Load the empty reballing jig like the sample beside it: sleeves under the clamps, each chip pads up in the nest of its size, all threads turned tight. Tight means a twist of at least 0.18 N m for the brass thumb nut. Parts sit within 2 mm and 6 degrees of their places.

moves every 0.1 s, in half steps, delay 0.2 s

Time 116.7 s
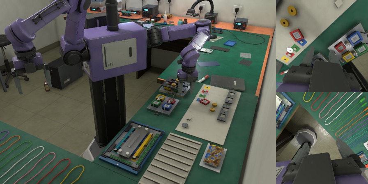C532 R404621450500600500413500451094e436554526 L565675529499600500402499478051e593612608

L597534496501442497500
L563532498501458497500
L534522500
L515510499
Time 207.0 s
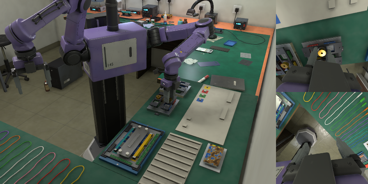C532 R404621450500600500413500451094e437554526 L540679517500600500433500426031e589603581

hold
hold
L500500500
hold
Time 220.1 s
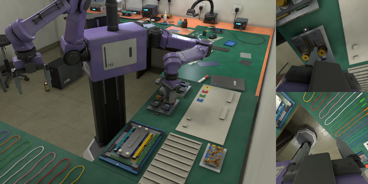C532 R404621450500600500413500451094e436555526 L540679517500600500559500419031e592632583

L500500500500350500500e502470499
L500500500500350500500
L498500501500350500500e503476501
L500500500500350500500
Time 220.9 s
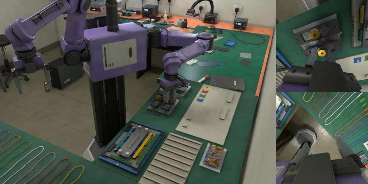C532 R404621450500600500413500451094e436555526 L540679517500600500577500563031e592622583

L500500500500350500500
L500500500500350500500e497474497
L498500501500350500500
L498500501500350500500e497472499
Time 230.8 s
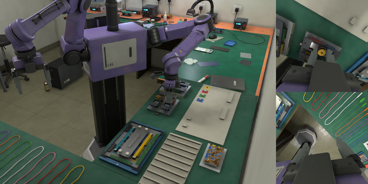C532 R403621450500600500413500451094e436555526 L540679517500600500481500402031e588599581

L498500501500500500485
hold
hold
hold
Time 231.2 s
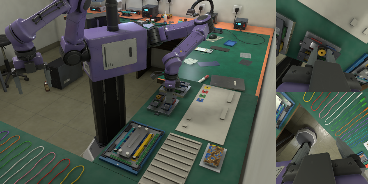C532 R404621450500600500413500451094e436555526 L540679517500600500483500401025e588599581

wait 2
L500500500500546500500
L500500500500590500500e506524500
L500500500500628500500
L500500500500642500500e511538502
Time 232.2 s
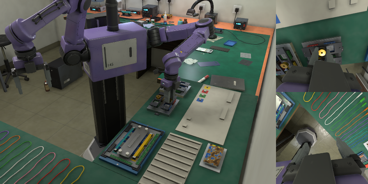C532 R404620450500600500413500451094e436555526 L540679517500600500419500441024e590604582

L498498501500648500500
L498498501500646500500e507536502
L498500501500646500490
L498500501500648500500
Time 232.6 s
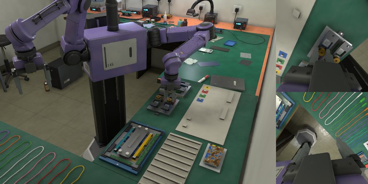C532 R404621450500600500413500451094e436555526 L540679517500600500402500517024e591609582

L498500501500648500500e505532502
L498500501500648500500
L498500501500648500500e502532499
L498500501500648500500
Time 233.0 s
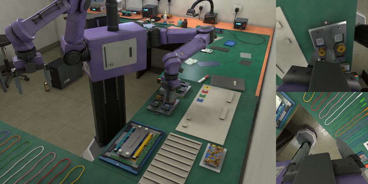C532 R404620450500600500413500451094e436555526 L540679517500600500444500583023e592614582

L498498501500648500500e503534501
L498498501500648500500
L498498501500648500500
L498498501500648500500e501526502
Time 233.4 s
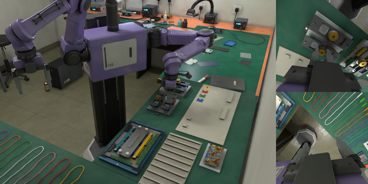C532 R404621450500600500413500451094e436555526 L540679517500600500522500598023e592619583

L498498501500648500500
L499498503500648500500e497532499
L499498503500648500500
L499498503500640500500
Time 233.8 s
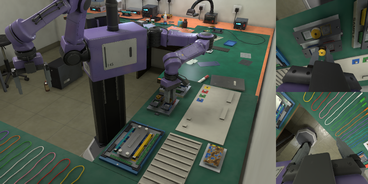C532 R404621450500600500413500451094e436555526 L540679517500600500586500552023e593623583

L499498503500602500500e497522499
L499498503500558500500
hold
hold
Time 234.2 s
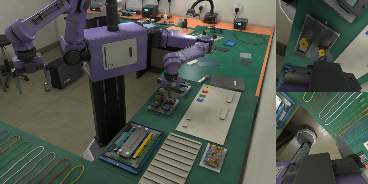C532 R404621450500600500413500451094e436554526 L540679517500600500598500479023e592628583

hold
hold
L499498503500546500500
L499498503500584500500
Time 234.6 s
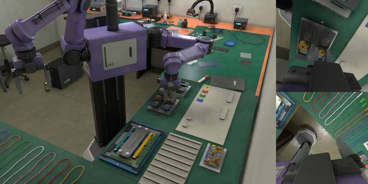C532 R404621450500600500413500451094e436554526 L540679517500600500595500470023e592629583

L499498503500584500500
hold
hold
L498498501500510500500
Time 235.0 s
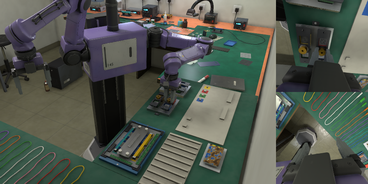C532 R404621450500600500413500451094e436554526 L540679517500600500582500443024e592630583

hold
hold
hold
L498498501500502500512
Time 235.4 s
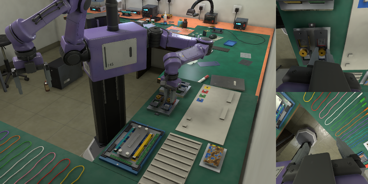C532 R404621450500600500413500451094e437554526 L540679517500600500576500435024e592630583

Le500506500
hold
hold
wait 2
L500492500
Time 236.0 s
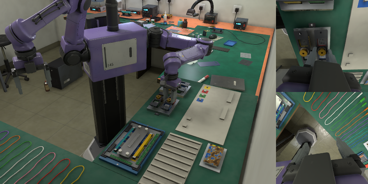C532 R404621450500600500413500451094e436555526 L540679517500600500576500435036e592631583

L500476500
L502452499
L506428498
L511408494500500500524e502452495
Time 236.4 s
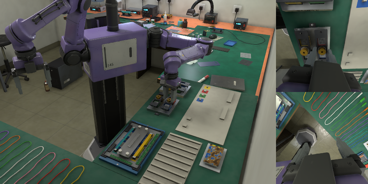C532 R404621450500600500413500451094e436555526 L540677517500600500575500434036e592630583

L516394492e497444492
L519394489e497446492
L521404488e495450491
L518428491
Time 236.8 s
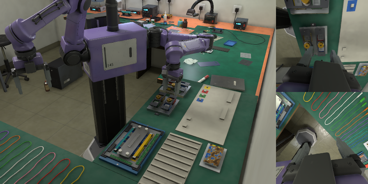C532 R404621450500600500413500451094e436555526 L542662516500600500575500434060e592623582

L511458496
hold
hold
hold
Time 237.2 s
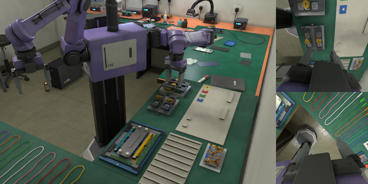C532 R404621450500600500413500451094e436555526 L544651515500600500575500434060e592617581

hold
hold
hold
hold
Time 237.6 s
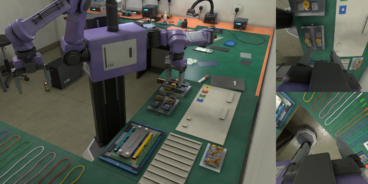C532 R404621450500600500413500451094e436555526 L544651515500600500575500434060e592616581

hold
hold
hold
hold
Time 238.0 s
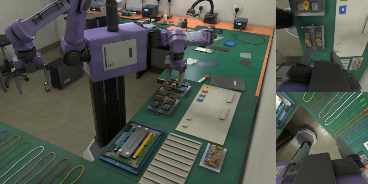C532 R404621450500600500413500451094e436555526 L544651515500600500575500434060e592616581

done
